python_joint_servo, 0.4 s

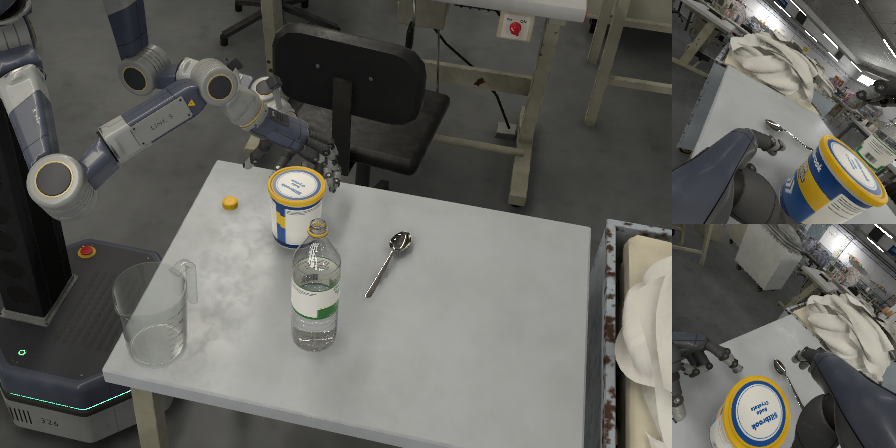R joints 42 65 -70 94 49 -71 26, 580 -140 180, 7 6 -100, 95 31 9, 96, tips 15 -31 112, 21 124 112, 4 124 114, -12 125 110, -29 119 90. L joints -14 18 5 71 67 -40 5, 581 -45 70, 8 -95 -31, -100 -8 0, 96, tips 15 12 123, 24 -104 125, 6 -107 126, -10 -40 66, -22 -39 59. Torso joints 537. Camera 918 -1403 1209, -14 73 -67, 97 23 4
right.servo_j([0.731, 1.141, -1.215, 1.642, 0.856, -1.242, 0.447])
right.gripper.move(0.096)
right.move_thumb(0.015, -0.031, 0.112)
right.move_index(0.021, 0.124, 0.112)
right.move_middle(0.004, 0.124, 0.114)
right.move_ring(-0.012, 0.125, 0.110)
right.move_little(-0.029, 0.119, 0.090)
left.servo_j([-0.237, 0.313, 0.090, 1.242, 1.175, -0.695, 0.084])
left.gripper.move(0.096)
left.move_thumb(0.015, 0.012, 0.123)
left.move_index(0.024, -0.104, 0.125)
left.move_middle(0.006, -0.107, 0.126)
left.move_ring(-0.010, -0.040, 0.066)
left.move_little(-0.022, -0.039, 0.059)
torso.move(0.537)

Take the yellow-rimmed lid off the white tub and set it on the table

right.servo_j([0.683, 1.127, -1.246, 1.609, 0.815, -1.225, 0.440])
right.move_middle(0.004, 0.123, 0.113)
right.move_ring(-0.012, 0.125, 0.109)
right.move_little(-0.029, 0.121, 0.089)
left.servo_j([-0.239, 0.310, 0.089, 1.245, 1.170, -0.692, 0.089])
left.move_thumb(0.015, 0.012, 0.124)
left.move_index(0.024, -0.106, 0.125)
left.move_middle(0.006, -0.107, 0.125)
left.move_little(-0.021, -0.039, 0.059)
